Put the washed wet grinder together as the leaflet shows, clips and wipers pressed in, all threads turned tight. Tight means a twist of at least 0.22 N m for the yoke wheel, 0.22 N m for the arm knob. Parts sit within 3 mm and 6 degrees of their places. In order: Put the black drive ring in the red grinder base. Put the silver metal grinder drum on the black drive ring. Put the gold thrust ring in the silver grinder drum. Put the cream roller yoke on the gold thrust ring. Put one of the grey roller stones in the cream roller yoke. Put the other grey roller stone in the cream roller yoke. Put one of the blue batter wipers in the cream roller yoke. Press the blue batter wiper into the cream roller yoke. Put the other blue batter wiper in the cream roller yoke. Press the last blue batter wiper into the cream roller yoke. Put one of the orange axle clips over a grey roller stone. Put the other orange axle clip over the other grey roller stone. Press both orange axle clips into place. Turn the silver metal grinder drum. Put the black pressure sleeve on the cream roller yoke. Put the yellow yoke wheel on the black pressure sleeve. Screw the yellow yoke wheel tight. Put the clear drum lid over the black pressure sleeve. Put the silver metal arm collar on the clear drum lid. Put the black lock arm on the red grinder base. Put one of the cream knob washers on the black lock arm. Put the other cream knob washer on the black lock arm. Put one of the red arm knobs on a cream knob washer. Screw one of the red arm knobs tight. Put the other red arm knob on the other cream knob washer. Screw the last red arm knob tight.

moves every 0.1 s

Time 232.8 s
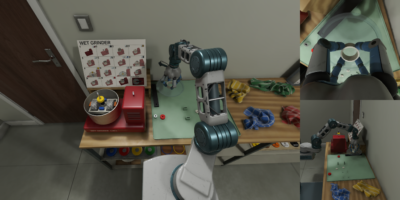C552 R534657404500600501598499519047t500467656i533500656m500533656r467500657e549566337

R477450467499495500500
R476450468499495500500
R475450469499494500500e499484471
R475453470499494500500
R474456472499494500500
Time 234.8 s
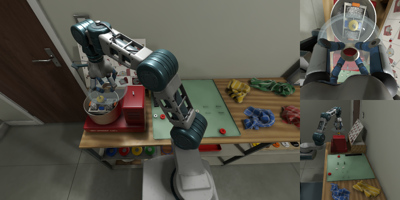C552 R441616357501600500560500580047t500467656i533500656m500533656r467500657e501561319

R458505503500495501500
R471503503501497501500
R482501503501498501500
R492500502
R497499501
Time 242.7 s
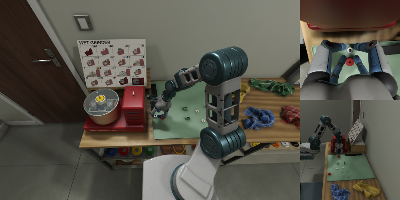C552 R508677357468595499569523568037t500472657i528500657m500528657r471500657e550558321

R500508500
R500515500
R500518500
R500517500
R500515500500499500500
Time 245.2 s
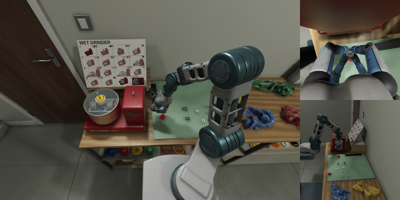C552 R508664357469595501576524560015t500484655i517500656m500518656r482500656e553553313

R497461499496530499500t500518490
R496453499495540499500
R494446499494547500500
R493445499494548502500e514495465
R490452499496543503500e512498475
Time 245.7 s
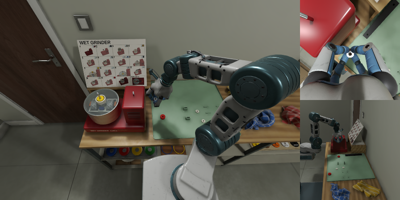C552 R506638357474595515596528490015t500484655i516500656m500518656r482500656e559548294

R486462499497536503500
R482473499498525502500
R480480499499515501500
R477482499501505500500
R470481499502498499500
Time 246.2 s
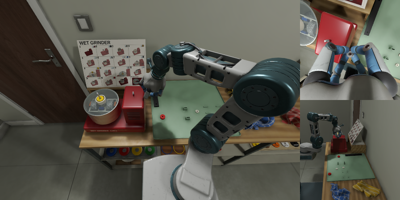C552 R495625356477595522587530461015t500484655i516500656m500518656r482500656e558548290

R461479499502492498500t500515492i474501483m500470480r528501482
R454478499502490498500t500510496i480501489m500476486r521501488
R449483498503489498500t500510495i480501488r522501487
R447491498503489498500t500511495i480501489r522501487
R442498498503489497500t500512494i478501487m500475484r523501486
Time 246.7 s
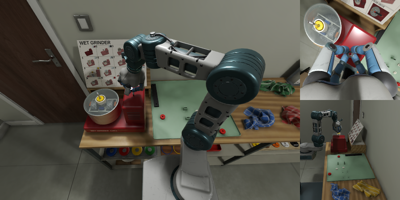C552 R470617356477595521594527478016t500483656i517500656m500518656r482500656e545548298

R437502498503489497500t500511494i480501488m500476485r522501487
R434504497503489498500t500512494i478501487m500475484r523501486
R437505497503489499500t500514493i475501485m500472482r526501484
R445504497503491499500t500516491i472501482m500469479r529501481
R454503498503493499500t500517490i471501480m500468477r531501479
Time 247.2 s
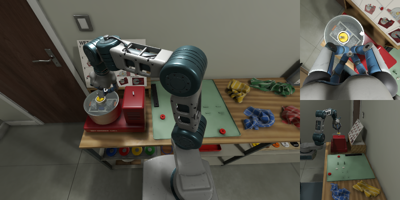C552 R439619355478595521597524497015t500484655i517500656m500518656r482500656e519551306

R467502499502495500500i471501480r531501479
R480502500501497500500t500517491i471501481r531501479
R491500500
R496500500t500512494i478501487m499474484r524501485
Rt500510495i480501489m499477486r522501487
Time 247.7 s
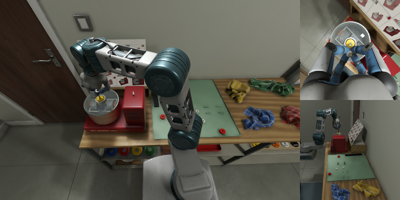C552 R431620355477595521597523501015t500483656i517500656m500518656r482500656e509553308

Ri480501489r522501487
Ri480501489r522501487
Ri480501489r522501487
Ri480501489r522501487
Ri480501489r522501487
Ri480501488r522501487
Ri480501488m499476486r522501487
Ri480501489m499476486r522501487
R497500503499500498500i480501489m499476486r522501487
R492501508496500495500i480501489r522501487
R488503510494500494500i480501488r522501486
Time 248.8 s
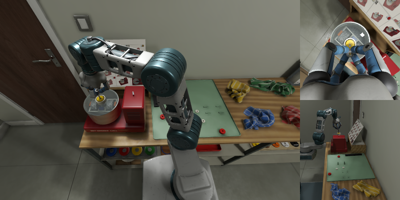C552 R429620356480596519598520500015t500483656i517500656m500518656r482500656e505554309

R489504510494500494500i480501488m499476485r522501486
R494506507496500496500i480501488m499476485r522501486
R498510503i480502489r522501487
R500516501i480502489r522501487
R501522500i480502489r522501487
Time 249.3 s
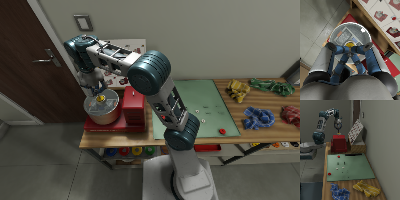C552 R427625359486598513599514499015t500483656i517500656m500518656r482500656e498558314

R500524500i480502489r522501487
R500521500t500510495i480502488m499476485r522501487
R500516500t500511495i478502487m499474484r524501486
R500513500t500510495i480502488m499476485r522502487
R500509500i480502489r522502487
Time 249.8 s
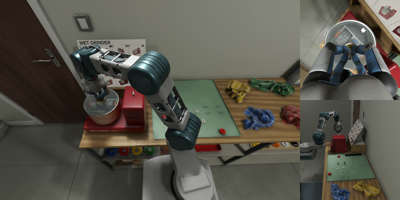C552 R427635359486598513599514499016t500483656i517500656m500518656r482500656e497559315

Ri480502489r522502487
Ri480502489r522502487
Ri480502488r522501487
Ri480502489r522501487
Rt500508497i485501492m499482490r517501491
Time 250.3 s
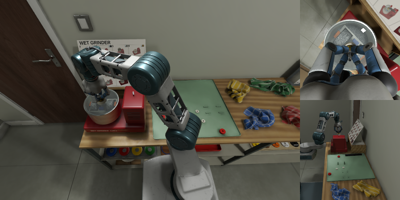C552 R427636359486598513599514499016t500483656i517500656m500518656r482500656e497559315

Rt500503499i495500497m500494497r506500497
Rt500499500i501500500m500501500r499500500
Rt500497500i503500500m500503500r497500500
Rt500495500i504500500m500504500r495500500
Rt500491500i509500500m500508500r492500500
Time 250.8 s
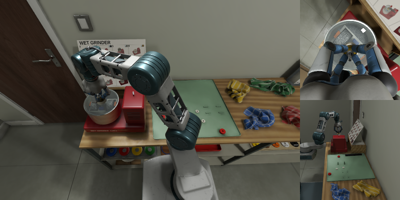C552 R427636359486598513599514499025t500478656i521500656m500522656r478500656e497559315

Rt500493501i508500501m500507501r493500501
hold
R500499500t500498501
R500492500
R501483500
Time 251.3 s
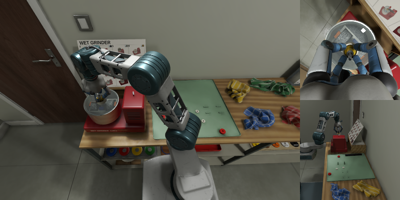C552 R427634359486598513599514499037t500472657i528500657m500528657r472500657e498559315

R501473499
R503467499t500506500i495500500m500495500r505500500
R506468497t500512500i489500500m500489500r511500500
R511474495500501499500i489500500r511500500
R520481492t500506498i491500497m500492497r509500497
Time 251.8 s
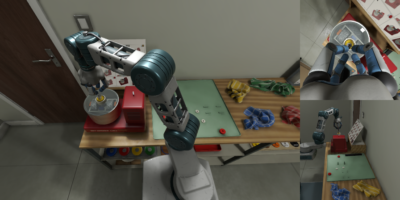C552 R430619357486598513599514499017t500483658i518500657m500518657r482500657e500556312

R528488489499502500500t500502500i497500500m500497500r503500500
R540494486499504501500t500506498i492500497m500493497r507500497e542489491
R550498484499505500500t500512494i483500491m500484491r516500491
R558501485499506500500t500502499i498500499m500499499r502500499
R561503487498508501500t500495502i505500503m500505503r495500503
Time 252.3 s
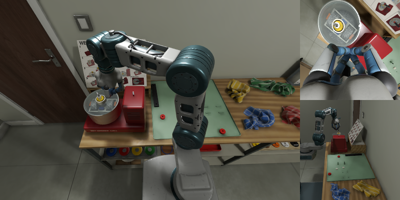C552 R454617350486598514598516490006t500488655i512500655m500513654r488500654e522550305

R564505493498510501500
R564505499497512501500
R560507507497513501500m500501501
R556510514497514501500m500500501
R551515523497514501500
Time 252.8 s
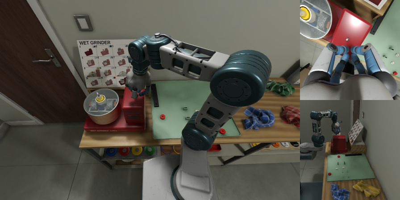C552 R485621352486598513593518468013t500484657i515500657m500516657r484500657e547548297

R546518530497514502500
R539520534498512502500
R532522535498510503500
R526527537496509507500
R523534538495508510500
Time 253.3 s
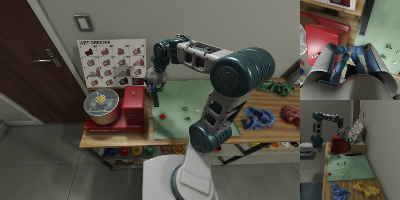C552 R503634370481598510583522449013t500484657i515500657m500516658r484500657e550548302

R520541540495507512500
R517545541495506513500
R514547543494505513500e509526557
R513547544494504512500e512534559
R511547543495503512500
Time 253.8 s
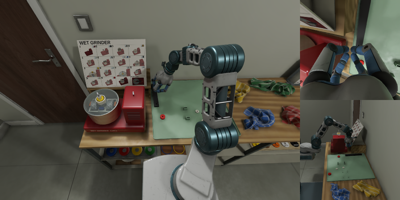C552 R510657391461592502572532439013t500484657i515500657m500516658r484500657e553559329

R508545541496503512500
R506541536496503510500
R504534530497502508500
R502523522
R500514514500501502500
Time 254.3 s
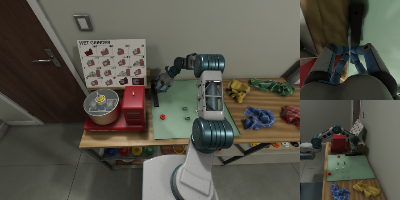C552 R513674407449586498566537434013t500484657i515500657m500516658r484500657e557580351

R499507507
hold
R500501501
hold
hold
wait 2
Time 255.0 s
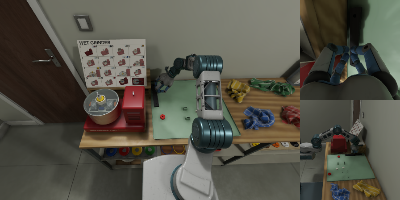C552 R513675408449586498565538434013t500484657i515500657m500516658r484500657e557583352

R496507501
R492515501
R490520501
R491519500
R494515500
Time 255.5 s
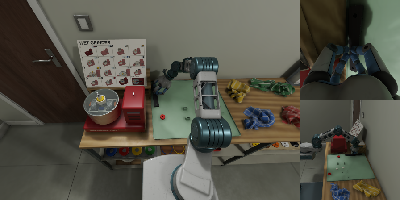C552 R510683408449586498565538434013t500484657i515500657m500516658r484500657e555587355

R499511500
R506506501
R512503501
R515502501500500500500i503500501m500503501
R516502501i504500502m500505502
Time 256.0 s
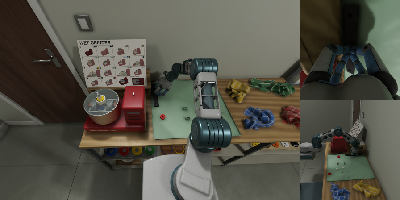C552 R512685409449586498565538434010t500484657i513500656m500513656r484500657e556588355

R517502501
R516500501i501500501m500501501
R514499501
R511499501i499500500
R507500501
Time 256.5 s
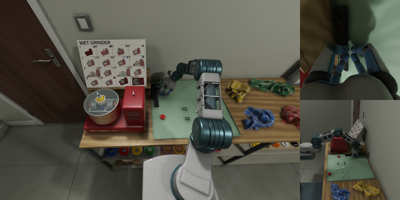C552 R520685409449586498565538434014t500484657i517500658m500516658r484500657e561589355

hold
hold
hold
R500496500
R500493500
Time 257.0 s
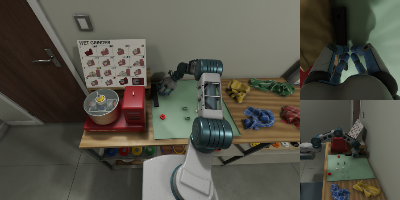C552 R521685409449586498565538434014t500484657i516500658m500516658r484500657e561589355

R500490500
R500489499500500499500t500494501i506500500m500506500r493500501
R499491500500500495500t500482501i518500500m500518500r481500501
R497495500500500490500t500474500i526500499m500526499r474500500e486488494
R494497500501500482500e474484491
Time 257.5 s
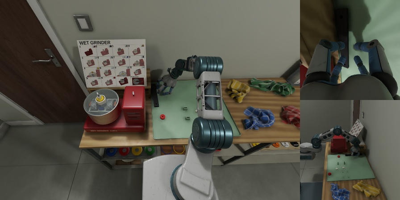C552 R520681409457590499568531434054t500462658i535500658m500536658r464500658e559585353

R494497499501500476500e463481490
R493496499501500474500t500497500i505500500m500505500r495500500
R493496500501500475500
R495497500501500480500
R497497499501500486500
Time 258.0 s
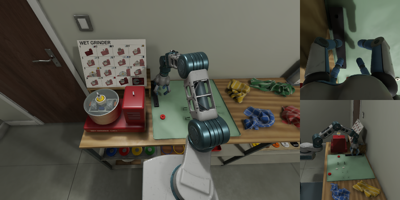C552 R519680409494600500575504434068t500456658i543500657m500543657r457500658e540578349

R498498499500500492500
R498499500500499496500
hold
R500500500500500499500
hold
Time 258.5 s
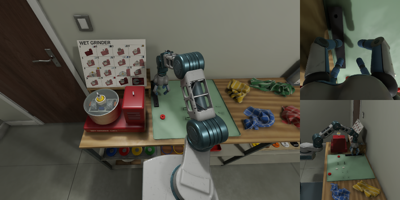C552 R518679409500600500576500435068t500456658i543500657m500543657r457500658e536578349

hold
hold
R500493500
R500486500t500506500i494500500m500494500r506500500
R499481499t500512500i488500500m500488500r512500500
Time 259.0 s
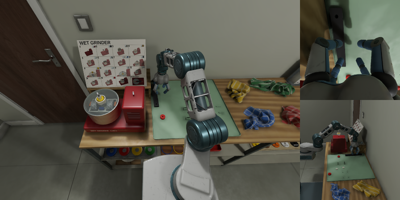C552 R518675409500600500576500435062t500460658i540500657m500541657r460500658e536577348

R499481500500500501500t500512500i488500500m500488500r512500500
R498487500500500506500t500513500i488500500m500488500r512500500
R498493500499500512500t500513500i488500500m500488500r512500500
R499500499499500520500t500513500i488500500m500488500r513500500
R498504500499501526500t500506500i489500500m500489500r511500500
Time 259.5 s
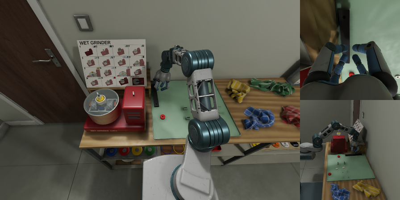C552 R517671409480598500574515435022t500481658i521500658m500522658r479500658e543574347

R497508499498501528500t500505500i495500500m500495500r506500500
R496510499498501526500t500502499i499500499m500498499r502500499
R495510498499500519500t500506498i494500497m500494497r506500497
R495508498500500512500t500501500i498500500m500498500r501500500
R497506499500500506500
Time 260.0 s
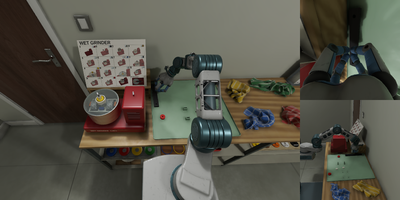C552 R513675408450587499565537434011t500485657i515500656m500515657r485500657e556582352

R498504500
R500501500500500501500
R500500500
hold
hold
hold
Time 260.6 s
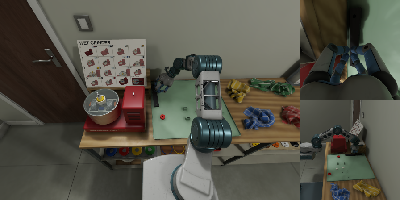C552 R513676408449586498565537434013t500484658i516500657m500516657r484500658e557583353

R496507500
R493515500
R490519500
R491519499
R494515499
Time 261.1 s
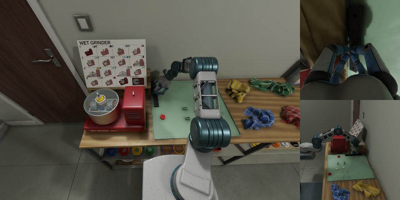C552 R509683408449586498565537434013t500484658i516500657m500516657r484500658e555587355

R499511500
R506506501
R512504501500500500500
R515502501500500500500m500503502e512505499
R517502501i504500502m500505502
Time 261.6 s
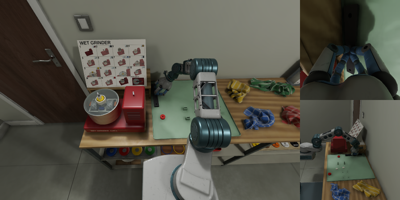C552 R512685409449586498565538434009t500484658i513500656m500513656r484500658e557589355

R517502501i505500503m500505503
R515500501i502500501m500502501
R514499501m500499500
R513499501i499500499m500499499
hold
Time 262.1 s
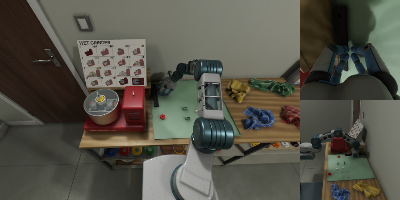C552 R520686409449586499565538434013t500484658i517500658m500516658r484500658e561590355

R502500500
hold
hold
R500497500
R500493500
R500490500
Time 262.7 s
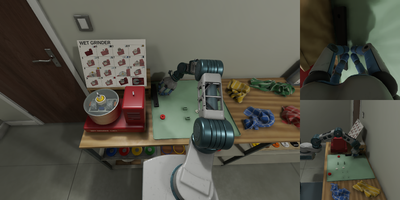C552 R521684409449586498565538434013t500484658i516500657m500516657r484500658e562589355

R500489500500500499500t500494500i506500500m500506500r494500500
R499491500500500495500t500482500i518500500m500518500r483500500
R497495500500500490500t500479500i527500500m500526500r474500500
R494497499501499483500t500480500
R493497500501500476500
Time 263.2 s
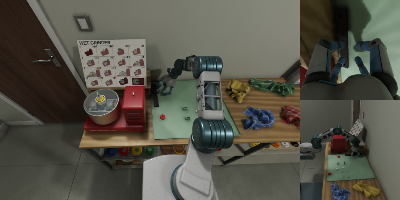C552 R520681409461592499570529434057t500462658i539500657m500539657r461500658e556583352

R493496499501500473500
R494496499501500474500
R496496500501500480500
R496497500501500487500
R498499500500500492500
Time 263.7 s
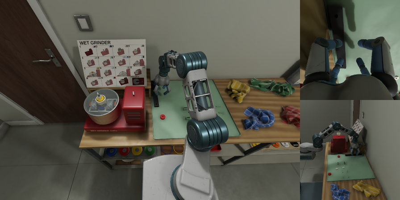C552 R519679409496600500575503434067t500457658i544500657m500543657r457500658e538577349

hold
R499500500500500498500
hold
hold
hold
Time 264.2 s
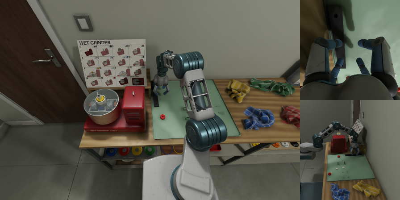C552 R518679409500600500576500434067t500457658i544500657m500543657r457500658e535578349

hold
R501493500
R500485500t500507500i495500500m500494500r506500500
R500480500t500513500i489500500m500488500r512500500
R499480499500500501500t500513500i489500500m500488500r512500500
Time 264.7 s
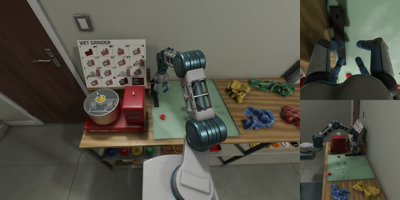C552 R518673409500600500575500434050t500466658i537500657m500536657r464500658e536575348

R498485500500500506500t500513500i489500500m500488500r513500500e513496496
R498491500499500512500t500513500i489500500m500488500r513500500
R499498500499500520500t500512500i489500500m500488500r513500500
R497504499499501526500t500506499i488500500m500489500r506500499
R496509499498501528500t500504499i493500500m500495500r506500499
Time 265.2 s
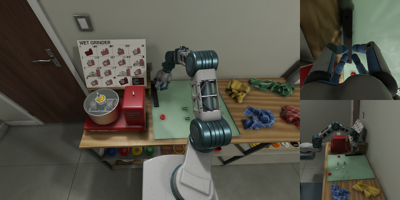C552 R516671409471596500572522434017t500483657i521500657m500519658r480500657e547575348

R495511499498500526500i495500500m500496500r504500500
R494512499499500519500i498500499m500497499r503500499
R494510498500500512500t500506498i492500496m500491496r508500496
R496506499500499506500t500501500i497500499m500497499r503500499
R499503500t500503498i494500497m500494497r506500497
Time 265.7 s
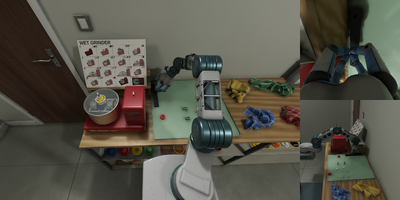C552 R513675409449586498565537434007t500487656i514500655m500512656r487500655e557583352

R500502500500500501500t500497501i502500502m500504502r497500502
R499501499
hold
hold
hold
R497507500
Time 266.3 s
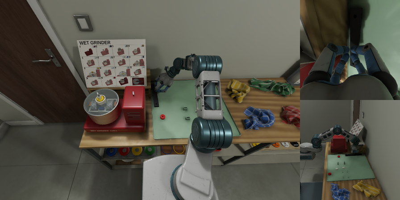C552 R513676408449586498565538434012t500484657i516500657m500516657r484500657e557583353

R493515500
R490520500
R491519499
R495515499
R499511500
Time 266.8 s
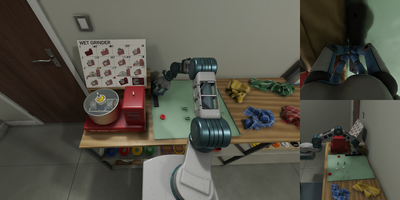C552 R509684408449586498565537434012t500484657i516500657m500516657r484500657e554587355

R506506501
R511503501i501500501
R515502501500500500500i503500502m500503502
R517502501m500505502
R517502501i505500502
